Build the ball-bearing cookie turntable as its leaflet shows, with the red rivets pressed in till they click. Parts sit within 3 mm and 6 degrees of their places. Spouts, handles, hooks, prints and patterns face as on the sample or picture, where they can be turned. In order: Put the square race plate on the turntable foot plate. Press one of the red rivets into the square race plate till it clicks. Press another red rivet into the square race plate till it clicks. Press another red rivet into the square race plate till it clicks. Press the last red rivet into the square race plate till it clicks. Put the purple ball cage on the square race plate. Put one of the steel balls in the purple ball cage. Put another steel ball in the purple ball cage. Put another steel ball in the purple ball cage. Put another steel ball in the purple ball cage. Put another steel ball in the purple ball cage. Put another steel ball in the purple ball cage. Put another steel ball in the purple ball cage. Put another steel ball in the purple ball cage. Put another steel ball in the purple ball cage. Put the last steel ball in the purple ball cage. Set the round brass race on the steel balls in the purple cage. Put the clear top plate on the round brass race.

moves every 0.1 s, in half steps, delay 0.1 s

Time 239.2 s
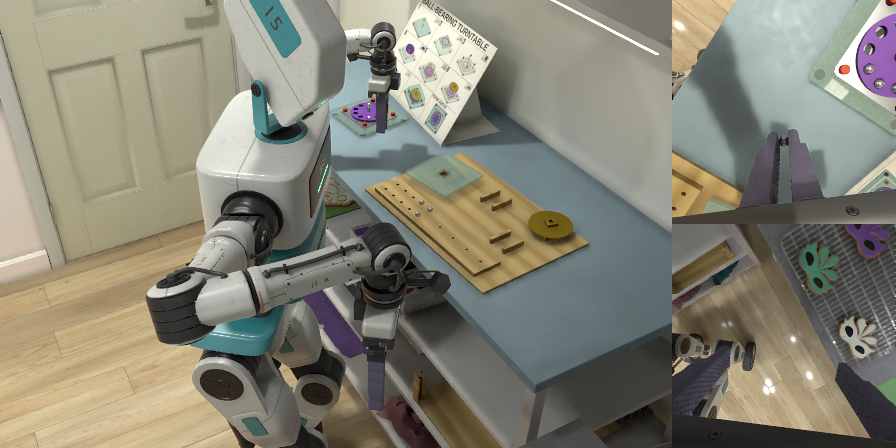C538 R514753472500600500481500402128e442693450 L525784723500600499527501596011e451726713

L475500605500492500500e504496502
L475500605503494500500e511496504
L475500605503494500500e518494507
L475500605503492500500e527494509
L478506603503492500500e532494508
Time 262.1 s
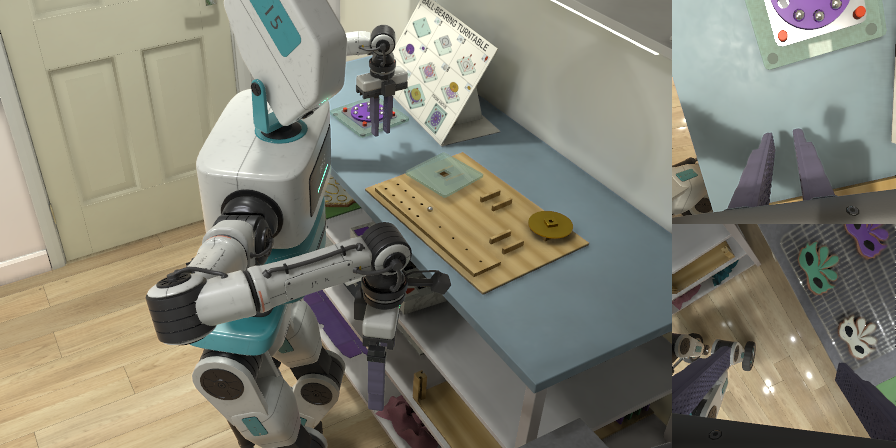C538 R514754472500600500481500402128e442694450 L528784709500600501590500543023e455726715

L537500403497494500500e557496514
L537502401497494500500e567492514
L537500401e579494510
L535500402498496501500
L535500402499494498500
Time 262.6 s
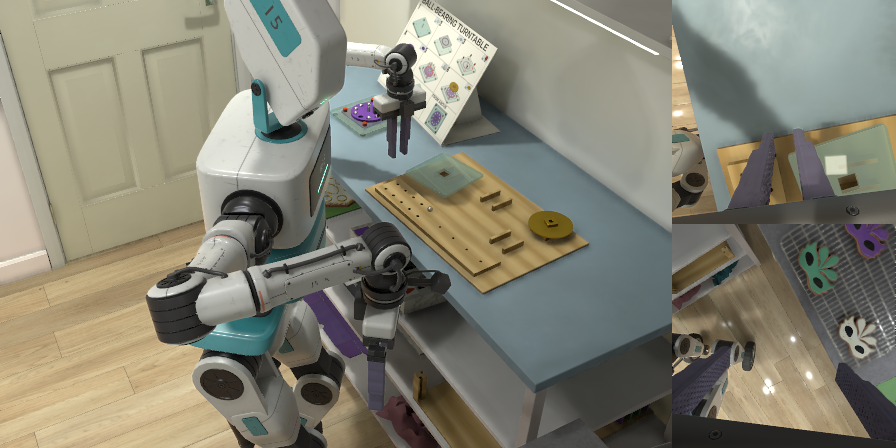C538 R514754472500600500481500402128e442694450 L537784682500600500588500548023e475724718

L535500402499494498500
L535498402497494500500
L537500401498494501500
L537502403500494500500
L535504408499494498500
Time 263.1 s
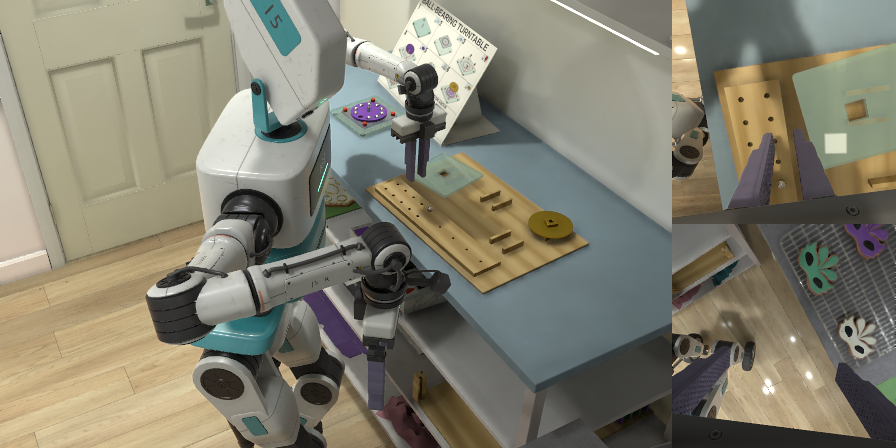C538 R514754472500600500481500402128e442694450 L547784655500600501585500552023e504720712

L528512425
L519520450
L509520475
L503510490
hold
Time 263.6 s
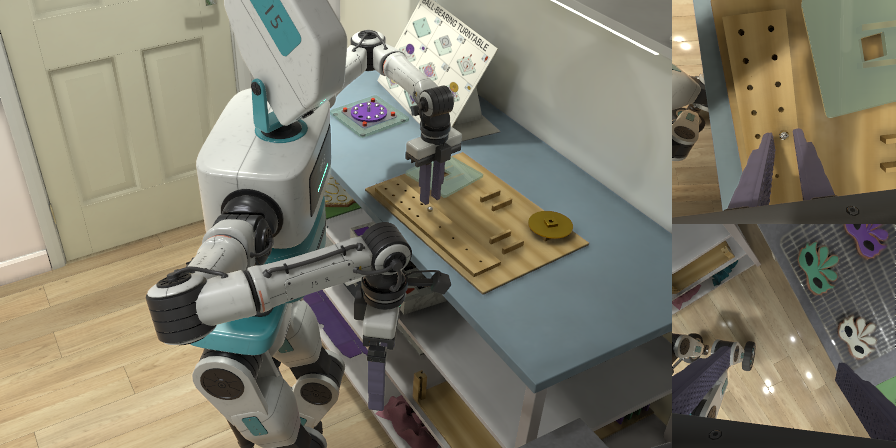C538 R514754472500600500481500402128e442694450 L552788640500600500584500554023e517720706

hold
hold
L501508502e499494498
L501518502
L500520500
L498518501
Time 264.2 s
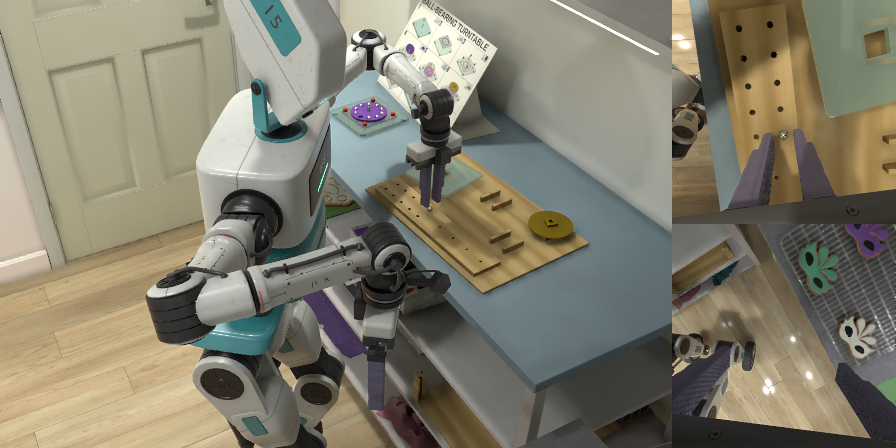C538 R514754472500600500481500402128e442694450 L552790640500600500584500554023e517720706

L500518500
L500518500
L500512500
L500506500
hold
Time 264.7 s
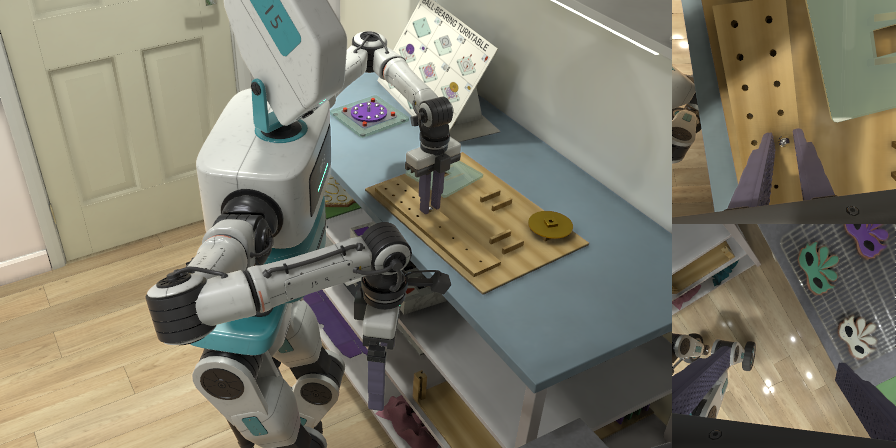C538 R514754472500600500481500402128e442694450 L552794640500600500584500554023e517721706

hold
L500500500500498500477
hold
hold
hold
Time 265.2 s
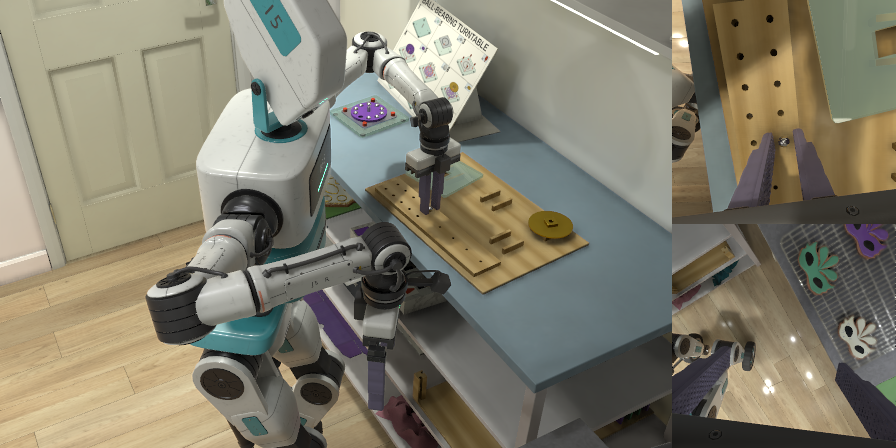C538 R514754472500600500481500402128e442694450 L552794640500600500584500555015e517721706

hold
hold
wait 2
L501478502
L499456508
L487450535
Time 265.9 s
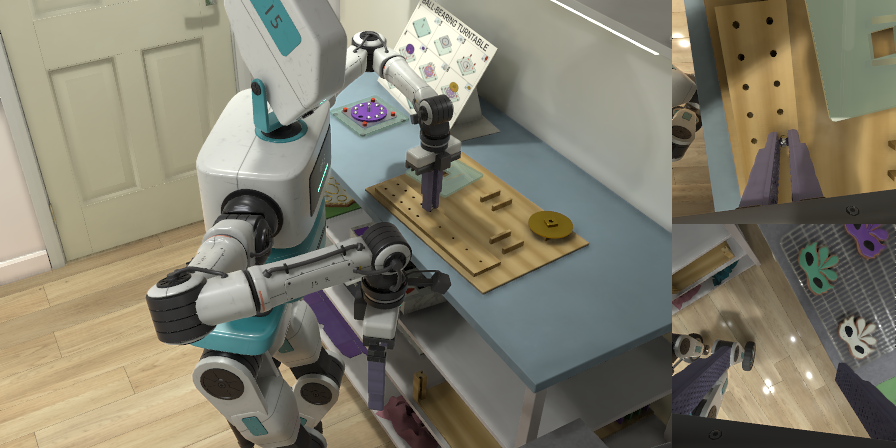C538 R514754472500600500481500402128e442694450 L552790641501600500584500555011e516720707

L476458567500498503500
L468474590500494503500
L463492599500494500500
L461500603502494499500
L462500605503494500500
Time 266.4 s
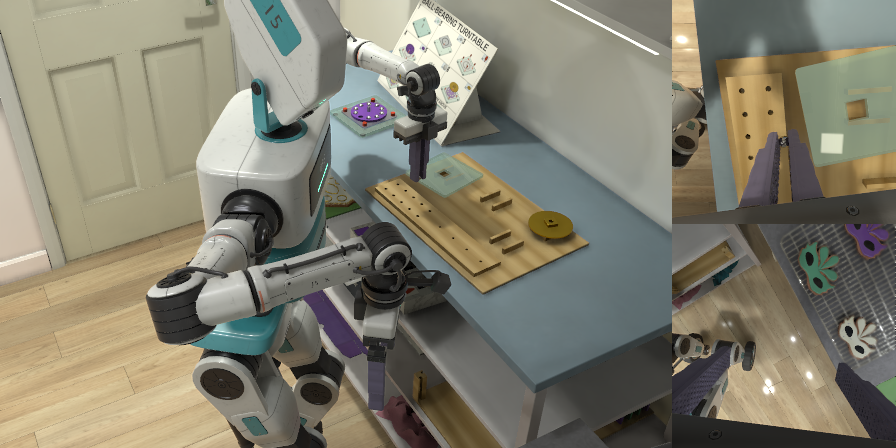C538 R514754472500600500481500402128e442694450 L544784664501600499581500558011e489722717

L462500605501494502500e398516505
L464502604501494502500e402518500
L464502604501494502500e412516494
L462500605e421510490
L464500604503496500500e432510487
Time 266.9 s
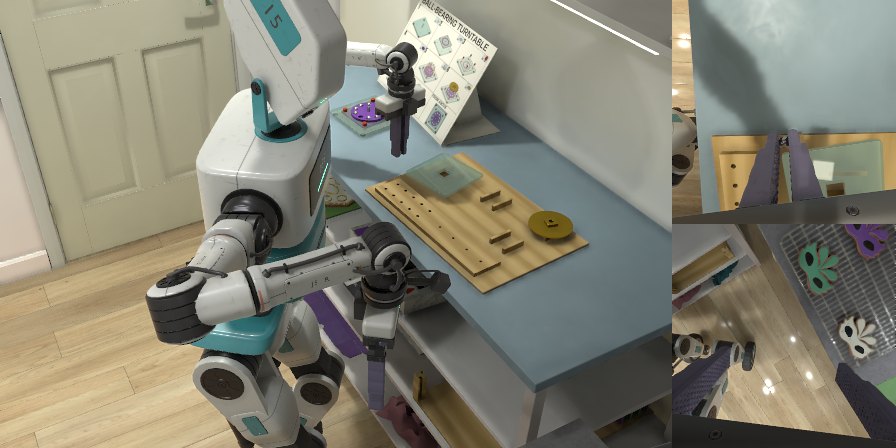C538 R514754472500600500481500402128e442694450 L534784693500600499578501562011e463726716

L464500604503494500500e439506486
L464500604503494500500e449504486
L464500604500494500500e460502488
L465500605500494500500e473500491
L464500604503494500500e478504492
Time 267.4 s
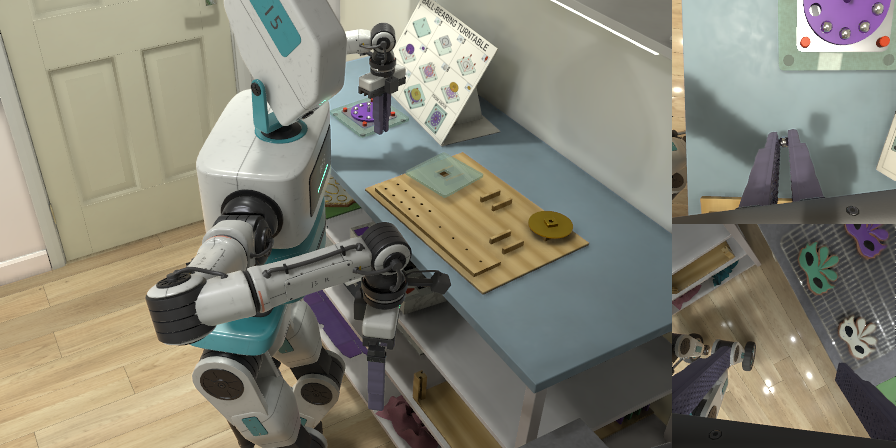C538 R514754472500600500481500402128e442694450 L524784722500600498575501567011e450727713

L464500604503494500500
L464502604503494500500
L465508602503494500500e504498502
L469514594503494500500e507502502
L479524564
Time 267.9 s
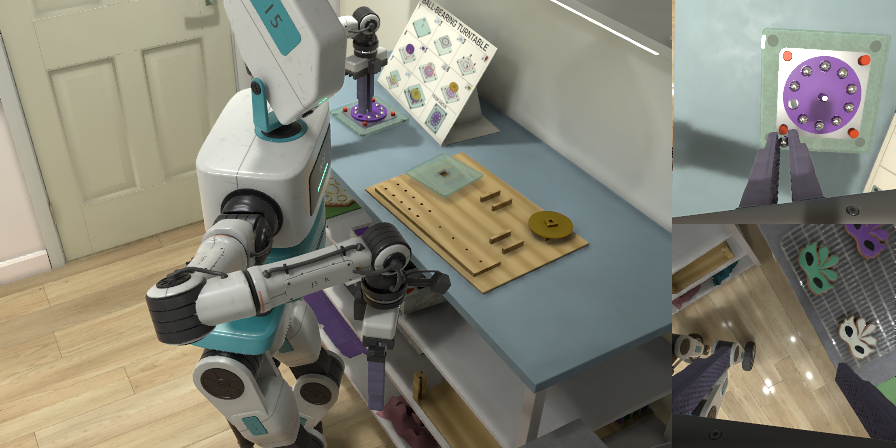C538 R514754472500600500481500402128e442694450 L515786749500600499571501571011e450727713

L488530534
L498522514
hold
hold
hold
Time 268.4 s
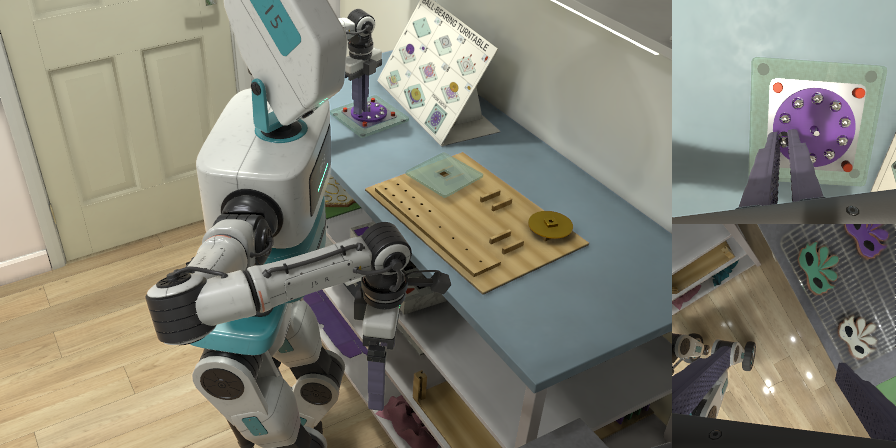C538 R514754472500600500481500402128e442694450 L513790754500600500570500571011e450727713

hold
hold
hold
L502500499
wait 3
L500508500
L498516501
L498518501
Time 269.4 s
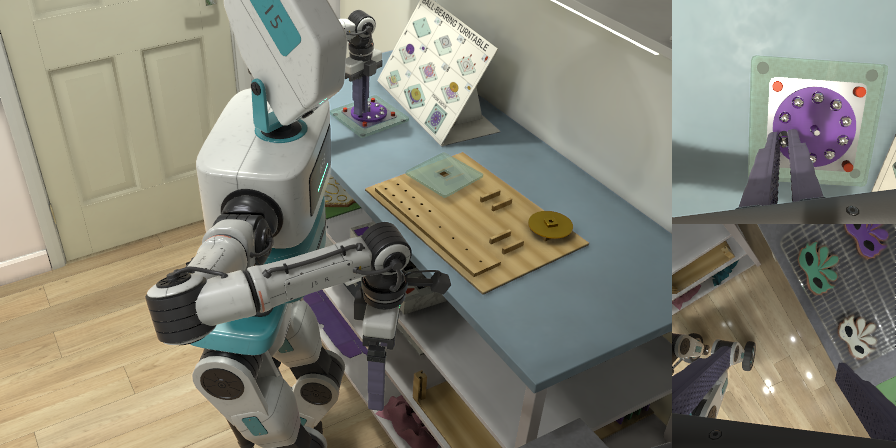C538 R514754472500600500481500402128e442694450 L513792754500600500570500571011e450727713

L500514500
L500508500
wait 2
L500500500500500500510
L500500500500500500508
hold
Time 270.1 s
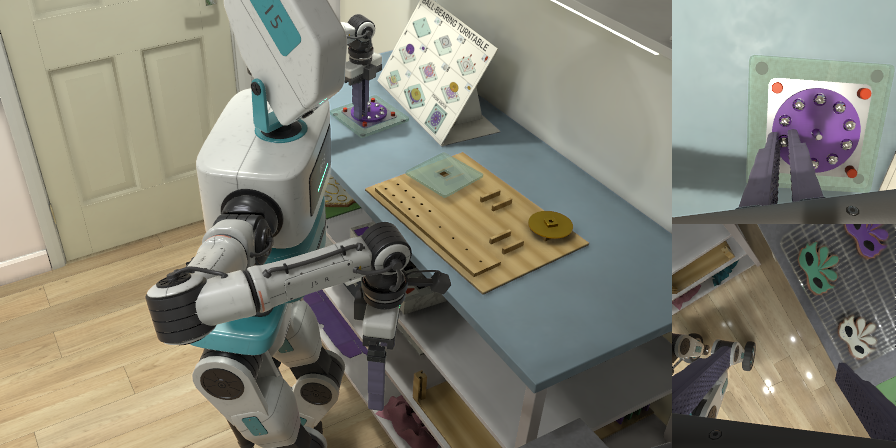C538 R514754472500600500481500402128e442694450 L513794754500600500570500571011e450727713

hold
hold
hold
L500496500
L502478499
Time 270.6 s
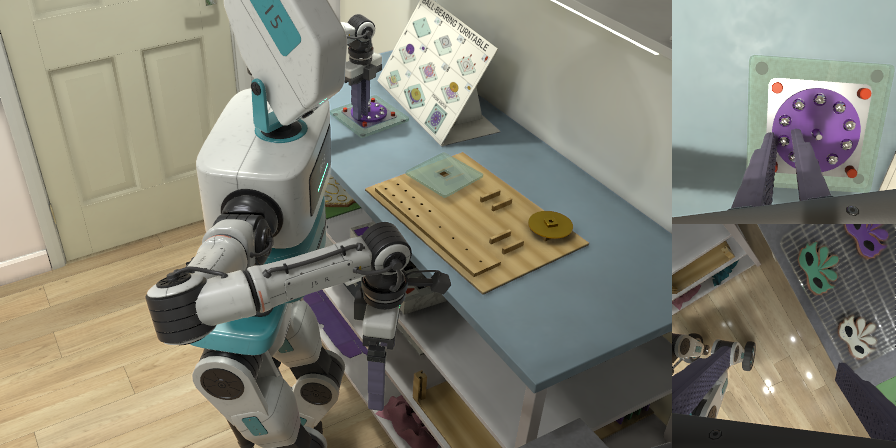C538 R514754472500600500481500402128e442694450 L513793754500600500570500571019e450727713

L505458494e504498502
L525454470500504500500
L547460443500508500520
L562476427498510501500
L569492419498510501500e533500510
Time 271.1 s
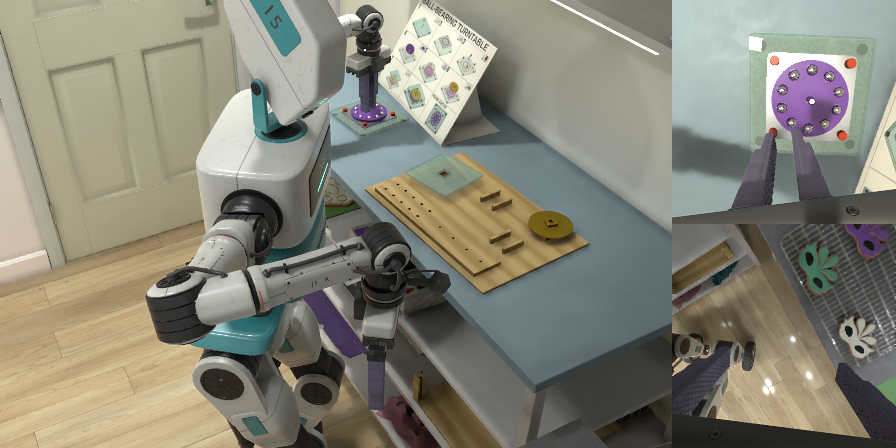C538 R514754472500600500481500402128e442694450 L522783743500600500574500568019e453725714

L571500415500510500500e539502511
L571500415499512498500e544496511
L571500415497512500500e551498511
L571500415500510500500
L572500417500510500500
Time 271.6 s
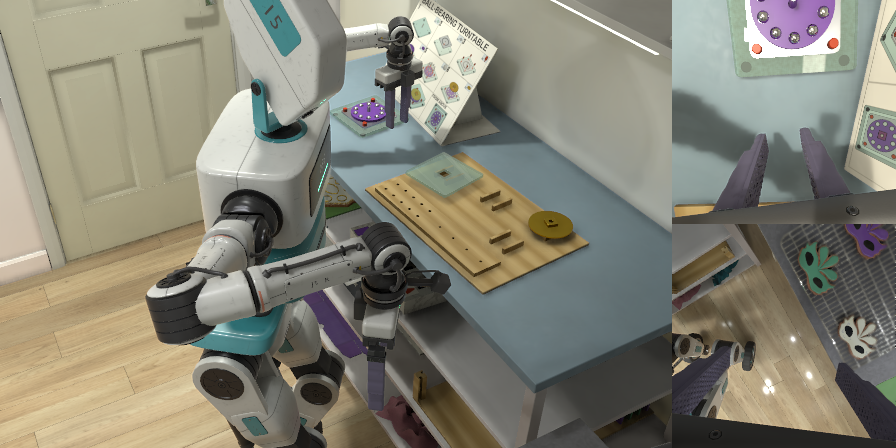C538 R514754472500600500481500402128e442694450 L541783720500600500580500560039e467725717

L569500416497510500500
L571498415499512498500
L572498417499512498500
L572500417499510498500
L571500415499510498500
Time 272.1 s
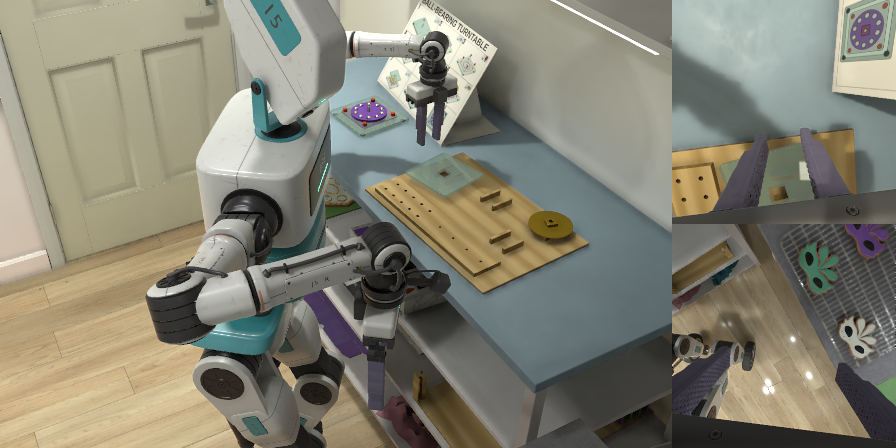C538 R514754472500600500481500402128e442694450 L560783696500600500586500551039e489722717

L571500415499512498500
L572498417499512498500
L570500418500510500500
Re500502500 L569500416500510500500e589488459
L571500415499510498500
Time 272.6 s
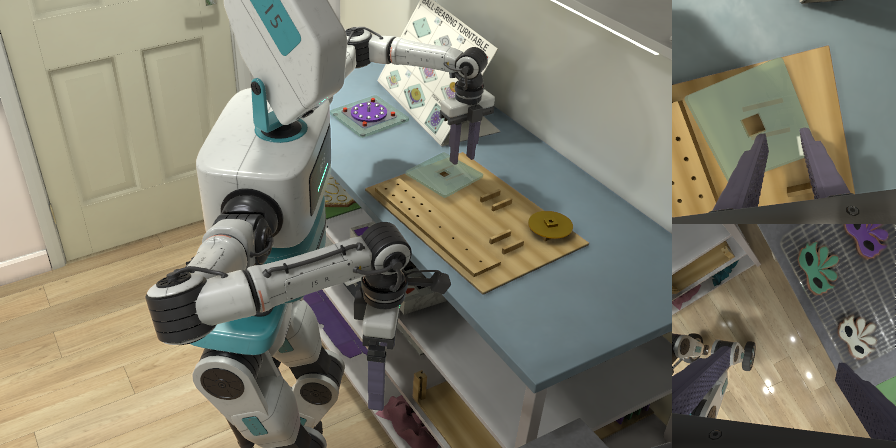C538 R514754472500600500481500402128e442694450 L579783673499600500591501542039e514719708

L572498417499510498500
L570500418499512498500
L572500417500512497500
L571500415500510497500
L571498415500510500500
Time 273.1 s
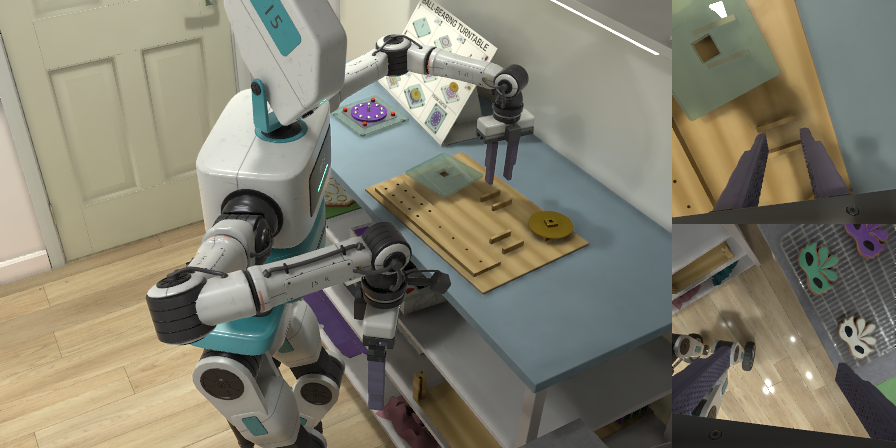C538 R514754472500600500481500402128e442694450 L599783650499600500595501533039e535718690

L572498417500512500500
L570500418500512497500
L569502419500510497500
L565504424500510497500
L549512442500508497500
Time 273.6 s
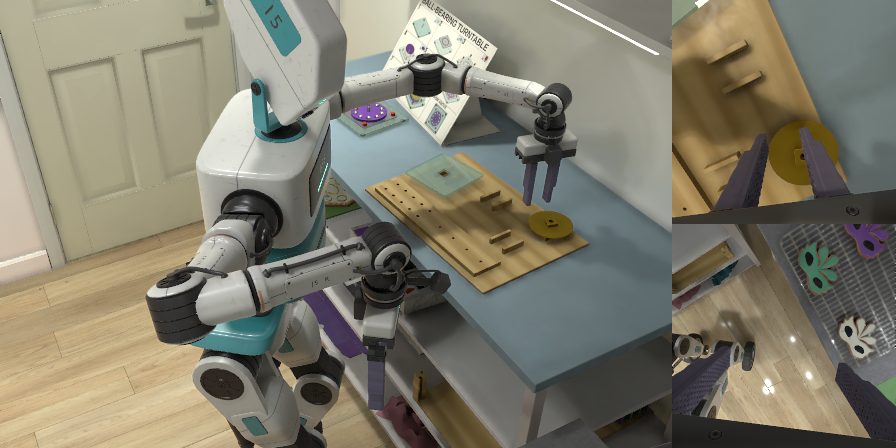C538 R514754472500600500481500402128e442694450 L617783627499600500597501523039e551718661

L532518466500504497500
L517514487
hold
hold
hold
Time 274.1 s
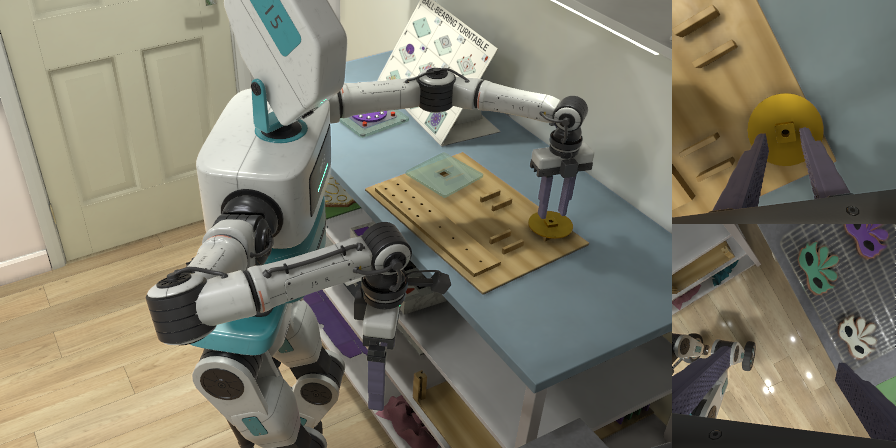C538 R514754472500600500481500402128e442694450 L621786622500600500598500521039e553719653

hold
L501506502
L501514502
L501518502
L503518500
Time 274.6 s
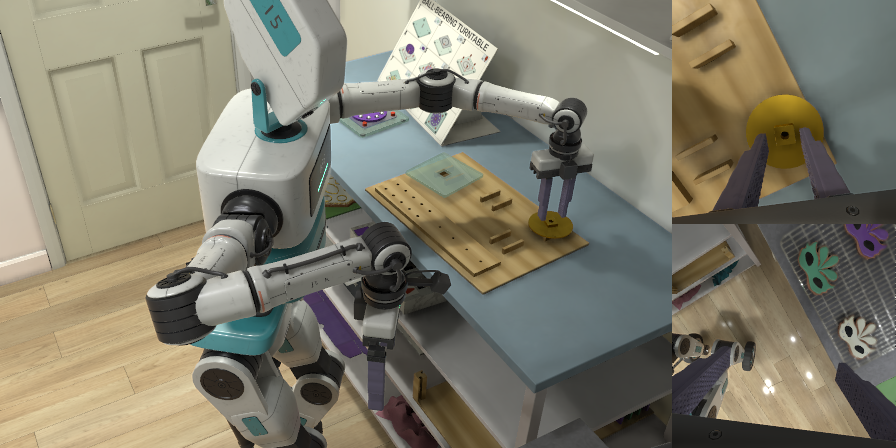C538 R514754472500600500481500402128e442694450 L622788623500600500598500521039e553721653

L503518500
L500520500
L500514500
L500506500
L500502500
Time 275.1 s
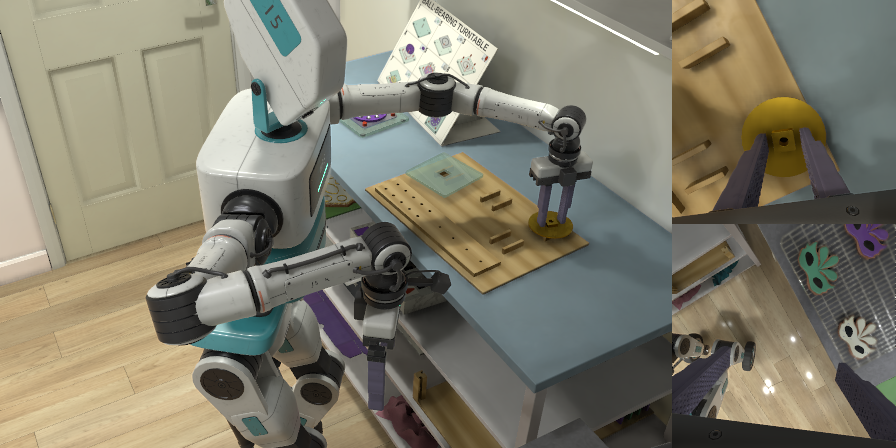C538 R514754472500600500481500402128e442694450 L622792623500600500598500521039e553722652

L500500500500500500474
L500500500
hold
hold
hold
hold
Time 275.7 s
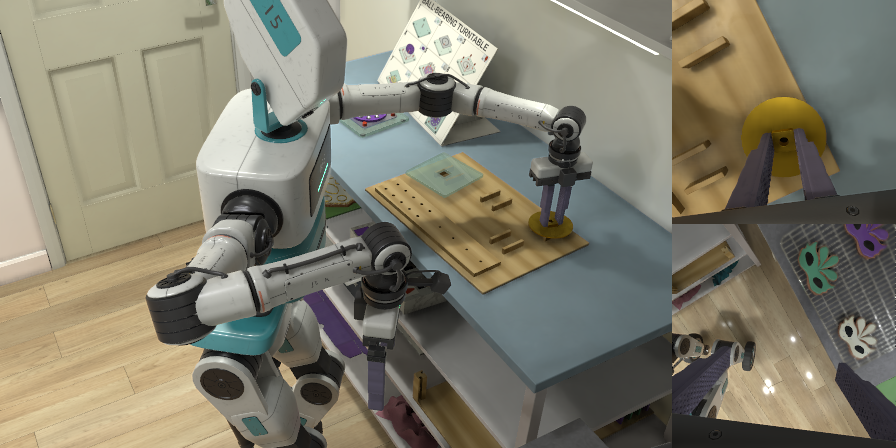C538 R514754472500600500481500402128e442694450 L622792623500600500598500521026e553722652

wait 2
L500484500
L498464504
L486442518500498500500
L471436538500496500500
L454456561498494501500
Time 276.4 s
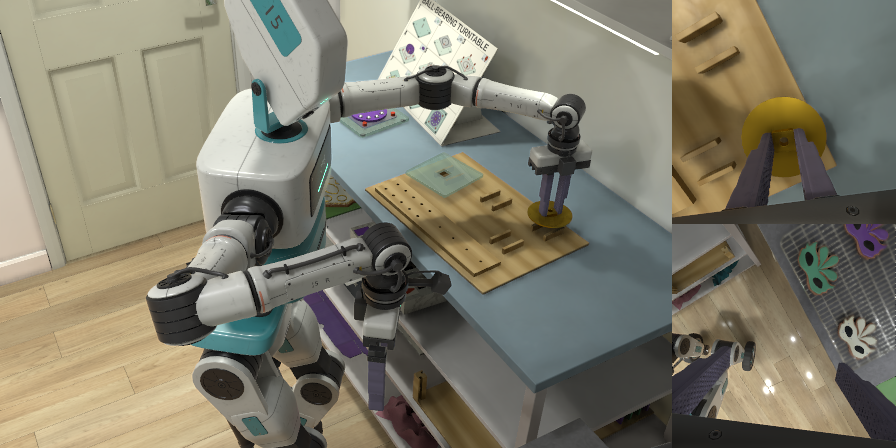C538 R514754472500600500481500402128e442694450 L619782627501600500597499522026e551718660

L439482578498494501500e456484610
L431498584498494501500e447496612
L429500585500494503500e442500598
L432500585501494502500
L432500585501494502500
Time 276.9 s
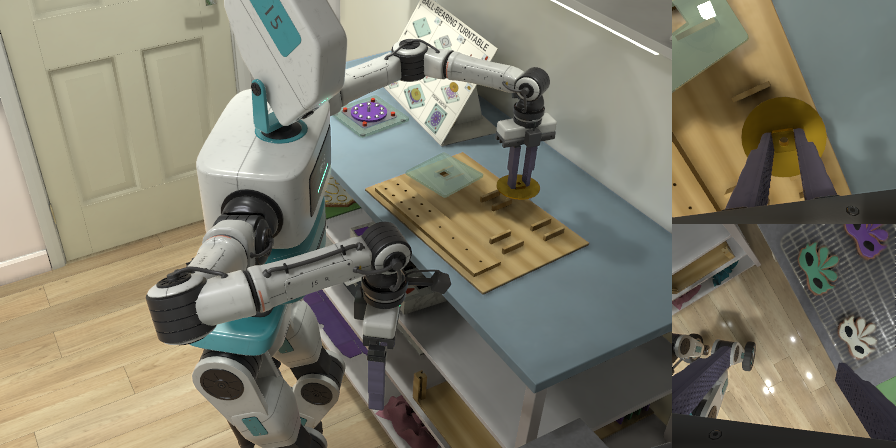C538 R514754472500600500481500402128e442695450 L601781649501600500596500528026e537716688

L434496584498494501500
L434500584498492501500
L434500584501492502500
L434498584501494502500
L434498584501494502500
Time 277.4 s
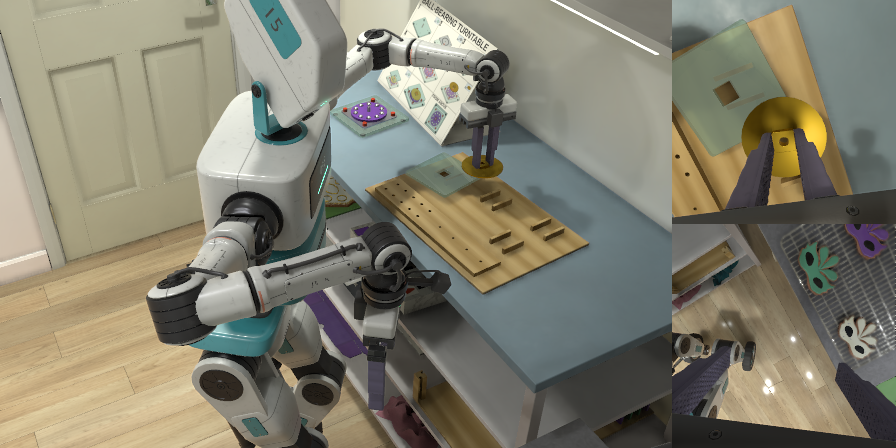C538 R514754472500600500481500402128e442695450 L584780672501600500594500534026e516719706

L435498586500494503500e418502541
L435500586498494501500
L435500586500494500500
L435500586501494502500
L436498587501494502500
